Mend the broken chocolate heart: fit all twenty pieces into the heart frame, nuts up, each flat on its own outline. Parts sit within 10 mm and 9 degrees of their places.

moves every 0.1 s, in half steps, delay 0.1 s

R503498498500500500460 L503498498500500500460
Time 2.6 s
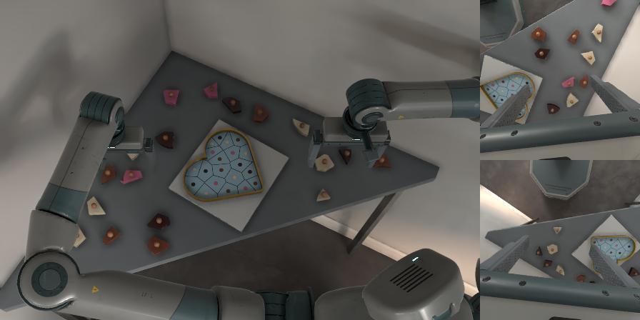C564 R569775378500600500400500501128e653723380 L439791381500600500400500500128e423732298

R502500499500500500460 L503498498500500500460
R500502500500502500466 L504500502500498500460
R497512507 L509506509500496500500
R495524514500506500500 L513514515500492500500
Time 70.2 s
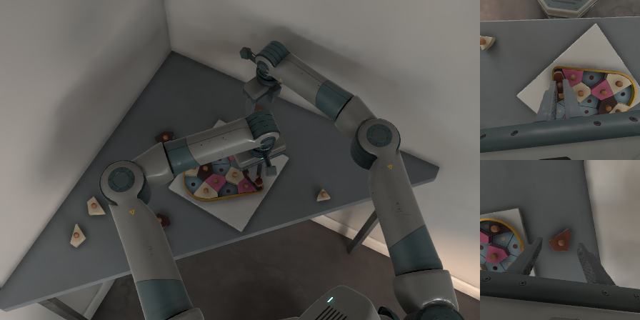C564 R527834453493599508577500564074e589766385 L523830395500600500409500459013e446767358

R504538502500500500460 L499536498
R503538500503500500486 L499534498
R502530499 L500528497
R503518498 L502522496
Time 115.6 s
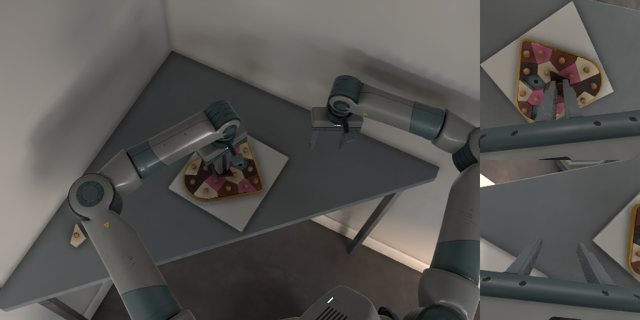C564 R572824415500600500400500501074e649762378 L500828401500600500423500436013e432765350

L551506537502418499500
L541504530500434500500
L527504520500454500500
L517502513502472499500
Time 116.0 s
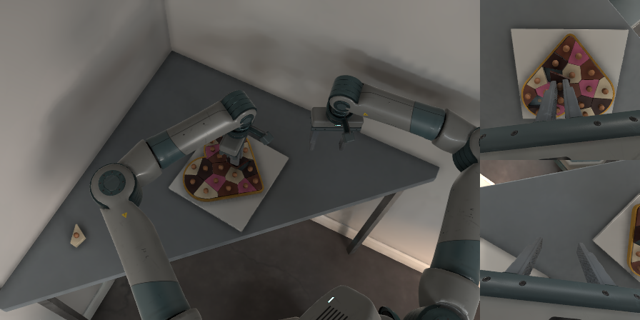C564 R573824415500600500400500501074e649762378 L510830408500600500464500407013e442766356

L508500504503486500500
L503498500
hold
hold
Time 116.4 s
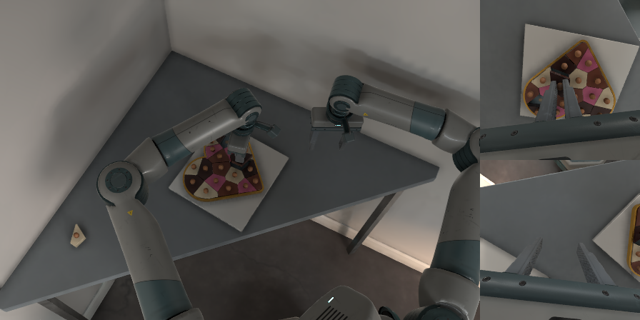C564 R573824415500600500400500501074e649762378 L512830410500600500476500403013e444766357

hold
hold
hold
L498498497
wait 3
L499512498
L499526498500498500500
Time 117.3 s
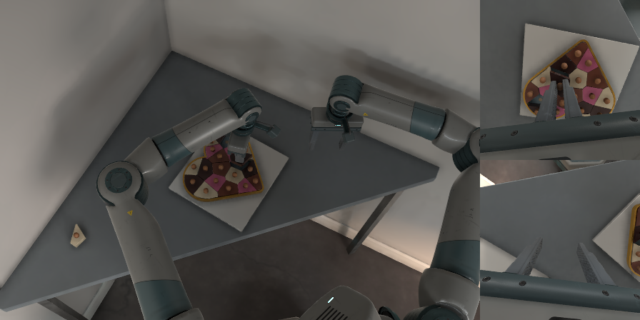C564 R573824415500600500400500501074e649762378 L512830410500600500476500403013e444766357

L499536498e505520504
L499536498e505518504
L500528497e504512502
L499522498
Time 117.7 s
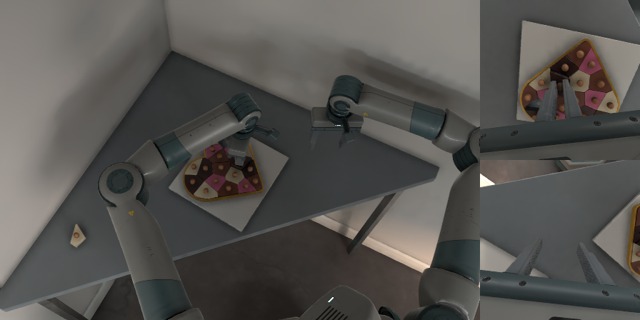C564 R573824415500600500400500501074e649762378 L512836410500600500477500403013e444769357

L499514498
L499508498
hold
L500502497500500500513
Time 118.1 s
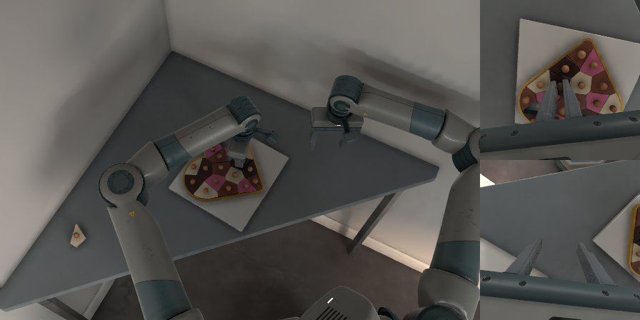C564 R573824415500600500400500501074e649763377 L512839410500600500477500403013e444770357

hold
hold
hold
L499496498
L499480498
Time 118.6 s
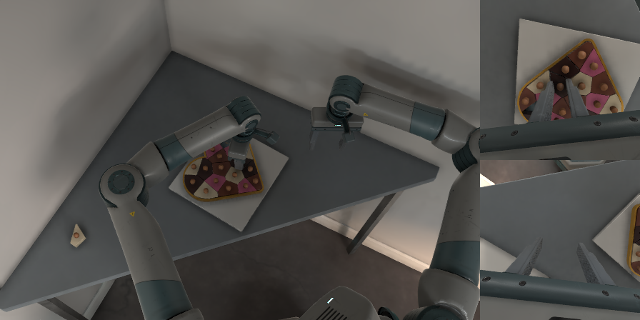C564 R573824415500600500400500501074e649763377 L512839410500600500477500403026e444770357

L498464497
L494458495
L485464489
L463476480
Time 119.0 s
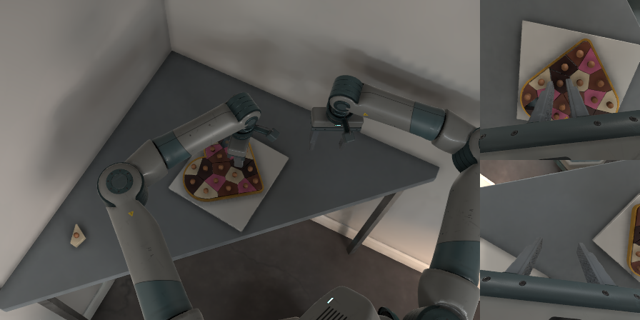C564 R573824415500600500400500501074e649763378 L511834409500600500477500403026e444768357

L441484469500500500540
L411490456500498500540
L387494443499498498533
L369496434e389498425
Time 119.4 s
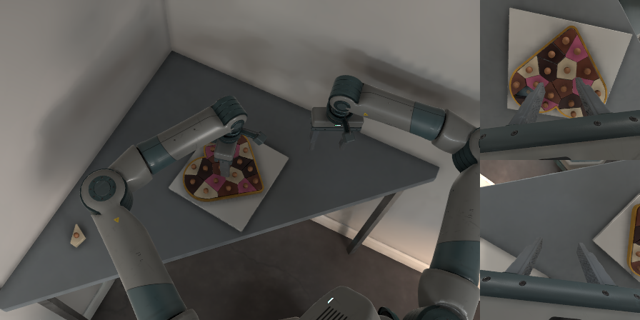C564 R573824415500600500400500501074e649763377 L501832404500600501478500403066e436767353

L360498429
L356498426498498501500
L356500424
L356498426498498501500
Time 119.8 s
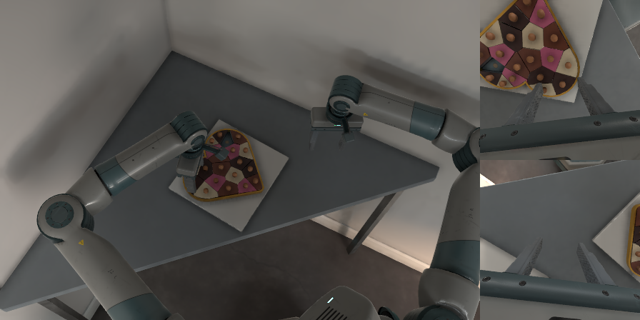C564 R572824415500600500400500501074e649762378 L477832393500600500478500402074e416767338

L356498426500498500500
L356498426e416504380
L356498424498498501500e426504381
L356498424498496501500e436502381
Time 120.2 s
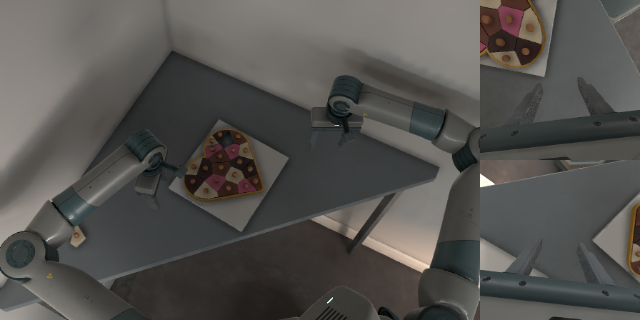C564 R572824415500600500400500501074e649763378 L452832381501600501479501402074e399768318

L356498426e443502376
L356498426
L359498427
L361500427498498501500
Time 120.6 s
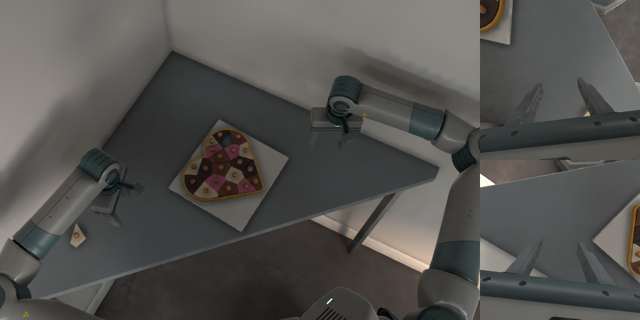C564 R572824415500600500400500501074e649763378 L427832369501600500481500402074e388768296

L369502432
L386506441
L410510454
L439510467500498503500e495498462
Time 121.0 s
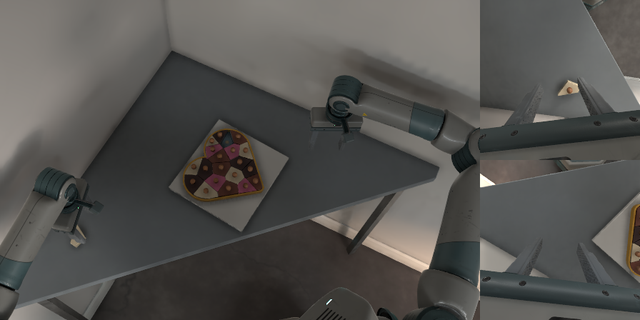C564 R572824415500600500400500501074e649763378 L406833358501600500482500402074e383770277

L463506480
hold
L494500495
L500498497500500500500
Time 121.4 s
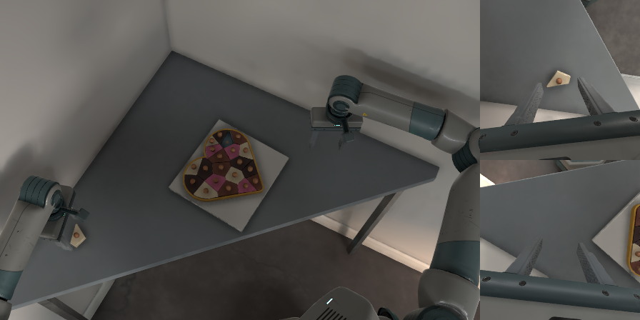C564 R572824415500600500400500501074e649762378 L399834355500600500482500402074e382770271

L500498497
hold
hold
L503510500500500500460
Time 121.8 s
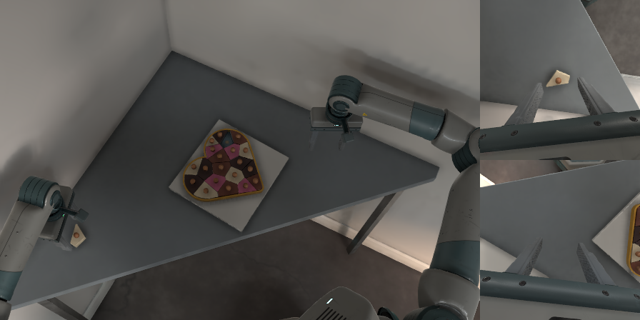C564 R572824415500600500400500501074e649763378 L399834355500600500482500402074e382770271

L504524502500500500460
L506536501500500500460
L506538501501500502484
L504530499
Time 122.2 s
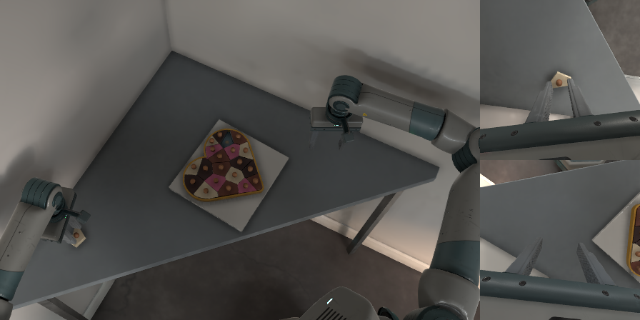C564 R572824415500600500400500501074e649762378 L399838355500600500482500402025e382771272

L502518499
L502508499
L502502499500500500485
L502498499
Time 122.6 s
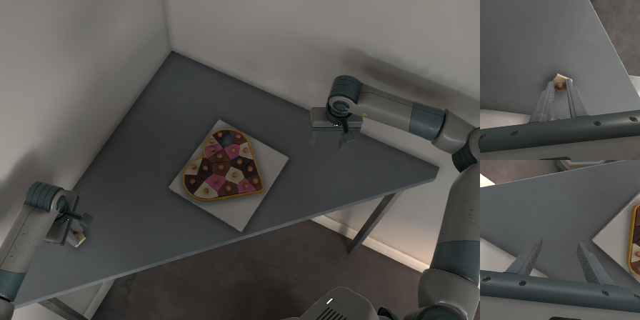C564 R572824415500600500400500501074e649762378 L399842355500600500482500402013e382772272

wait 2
L502496499500500500496
L502484499
L502468499
L507454503
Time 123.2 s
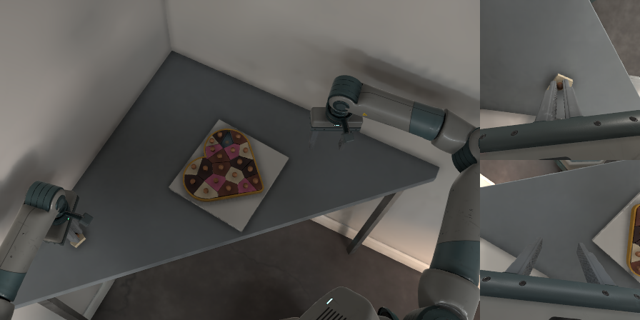C564 R572824415500600500400500501074e649763378 L399842355500600500482500402013e382772272

L515446507
L533448518500502500500
L552454534500504500500
L575464552500508500500
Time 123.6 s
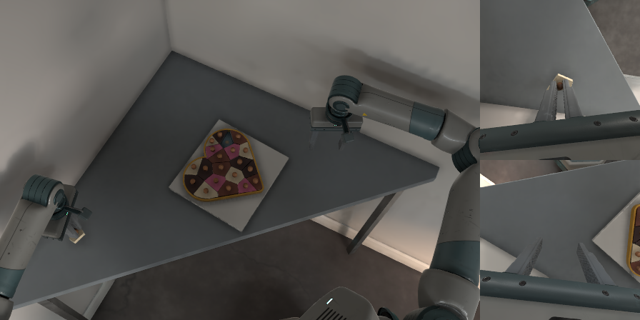C564 R572824415500600500400500501074e649762378 L401834356500600500482500402013e382771273

L594472565500510500500e519486592
L608480575500510500500e528484611
L617486581500512500500
L621492583500512500500
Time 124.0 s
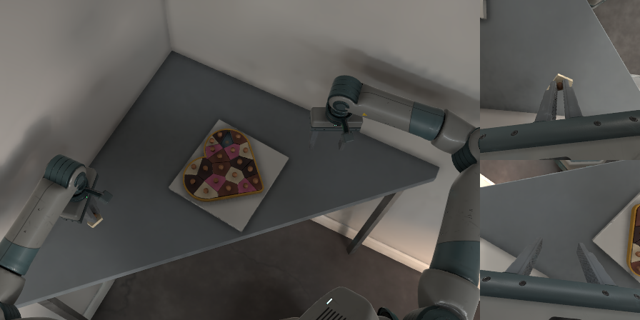C564 R572824415500600500400500501074e649763378 L415829367500600500477500403013e385768287

L621496583502512499500
L622498584502512499500
L622498584502512499500e565494621
L622498584502512499500e574490619
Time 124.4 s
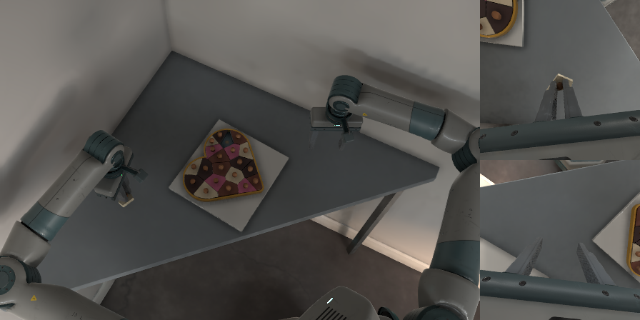C564 R572824415500600500400500501074e649762378 L435828381500600499471499404013e393767308

L622496584503512500500e579492616
L621496583503512500500e587496614
L622496584503512500500e595496611
L621500583502510499500
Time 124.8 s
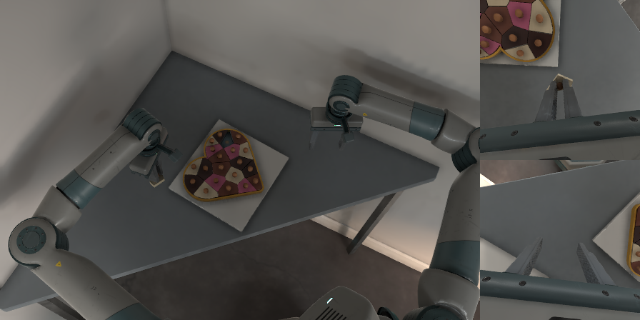C564 R572824415500600500400500501074e649762378 L456828396500600500464500407013e406766327

L620498584502510499500
L620496584502512499500
L620498584503512500500
L617500581503512500500
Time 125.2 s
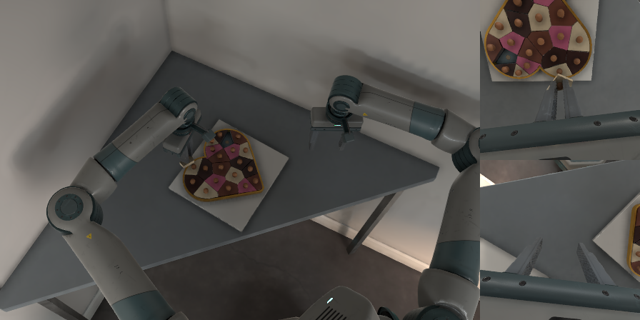C564 R572824415500600500400500501074e649763378 L476828410500600499458499409013e423766344

L609502576503510500500e620500571
L594506565502510499500e612498560
L575508552e596502547
L550508535503506500500
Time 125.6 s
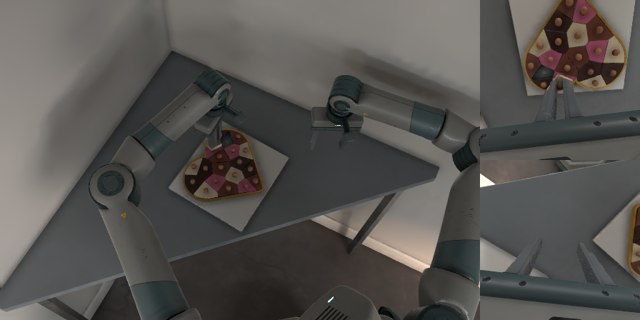C564 R573824415500600500400500501074e649762378 L495829423500600499452499412013e443765356

L530502521
L513500508
hold
L500498500
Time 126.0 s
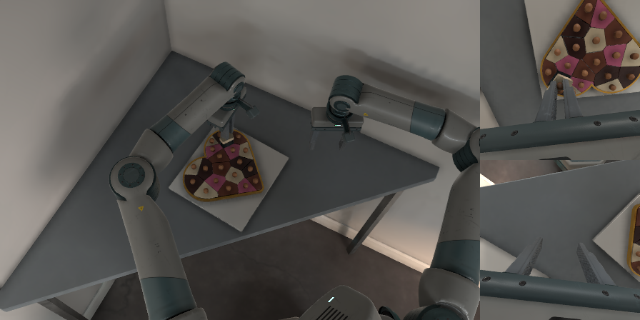C564 R573824415500600500400500501074e649762378 L502830428500600500450500413013e451766360

hold
hold
hold
L498512497
L496526495
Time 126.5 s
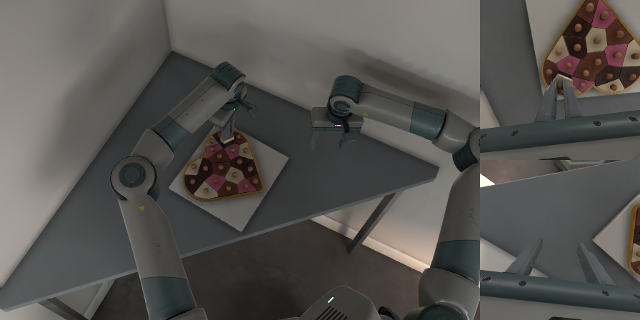C564 R573824415500600500400500501074e649762378 L502830429500600500450500413013e451766360

L496534495
L498534497
L499528498
L499522498
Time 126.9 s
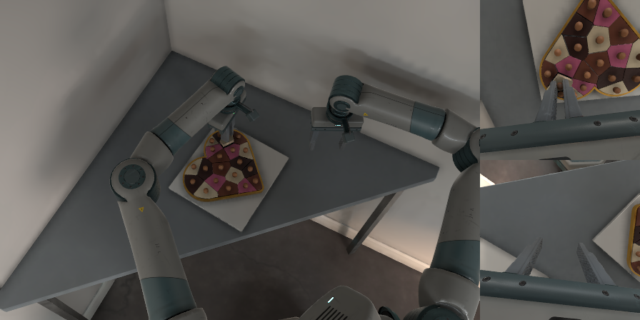C564 R573824415500600500400500501074e649762378 L502835429500600500450500413013e451769360

L499516498
L500512497
hold
L500502497500500500513
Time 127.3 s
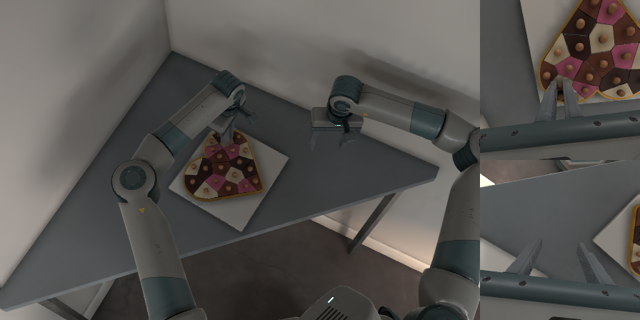C564 R573824415500600500400500501074e649762378 L502839429500600500450500413013e451771360

hold
hold
hold
L498494497
L498480497
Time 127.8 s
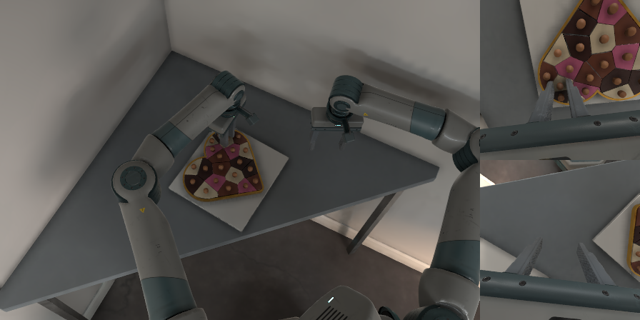C564 R573824415500600500400500501074e649762378 L502839429500600500450500413026e451771360

L498456497
L495422494500502500500
L489394488e496444495
L474382477500504500500e481434487
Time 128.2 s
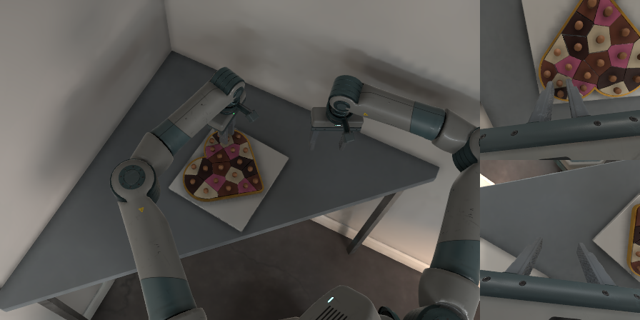C564 R573824415500600500400500501074e649762378 L502833428500600500450500414026e451768360

L456386463500506500540
L435400444500510500540
L415412430499514498540
L402428418497516500515
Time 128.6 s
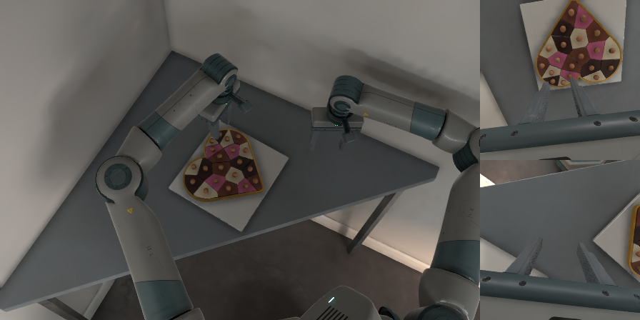C564 R573824415500600500400500501074e649763378 L496815423500600501447500415059e444758356

L394440411497516500500e400474434
L393456410498516501500
L392468408498516501500
L392482408500516500500
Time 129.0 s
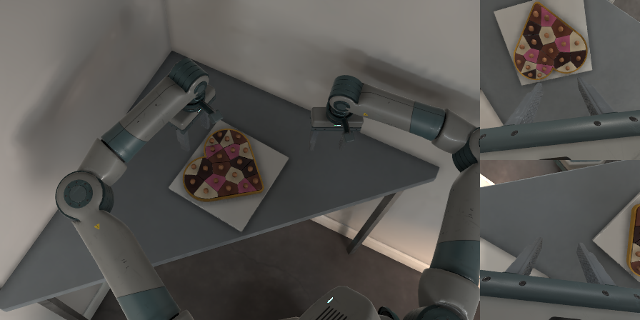C564 R572824415500600500400500501074e649763378 L479804410500600500439500421074e426753344

L391492406497516500500
L391498406497518500500
L392500408497518500500
L397500412498516501500e427510405
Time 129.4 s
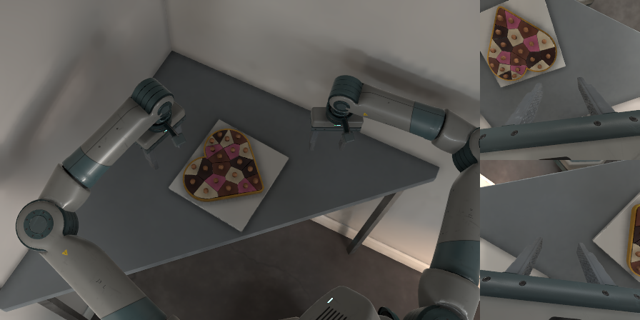C564 R572824415500600500400500501074e649763378 L460802395500600500432500427074e409754329

L402500415498514501500
L416498428498512501500
L433498442498510501500
L455496461500508500500
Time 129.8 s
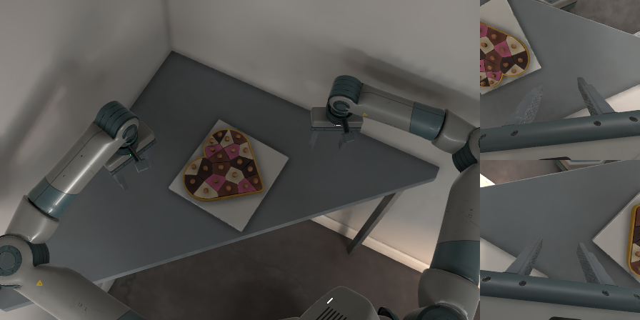C564 R572824415500600500400500501074e649763378 L443802381500600500425500433074e397756313

L472498475
hold
hold
hold
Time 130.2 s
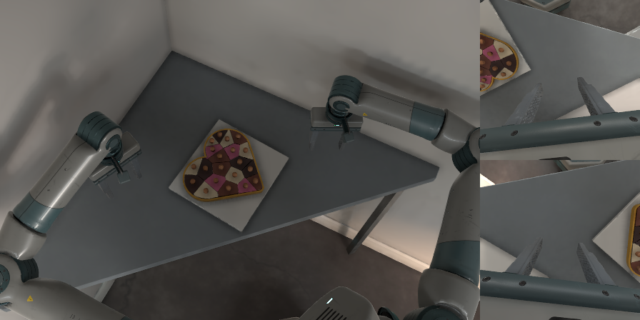C564 R572824415500600500400500501074e649763378 L437802376500600500423500436074e393758306

hold
hold
hold
L503496498
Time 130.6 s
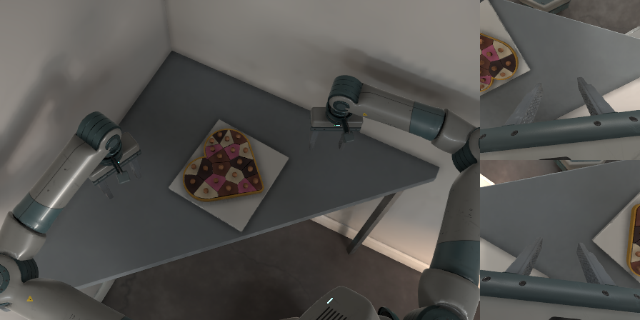C564 R572824415500600500400500501074e649763378 L437802376500600500423500436074e393758306

hold
hold
L503498498
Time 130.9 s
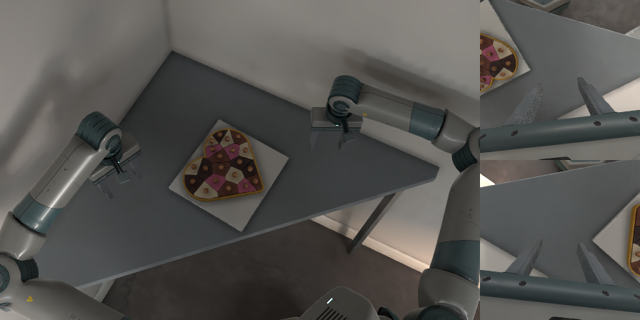C564 R572824415500600500400500501074e649763378 L437802376500600500423500436074e393758306

done
